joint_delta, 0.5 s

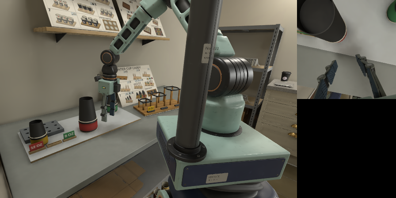R joints -18 40 33 108 -32 37 6, 380 347 104, 4 7 -100, 90 -44 0, 63. Torso joints 393. Camera -369 276 445, 93 -16 -33, -16 -99 4

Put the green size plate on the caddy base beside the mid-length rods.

R292539433397527540787500
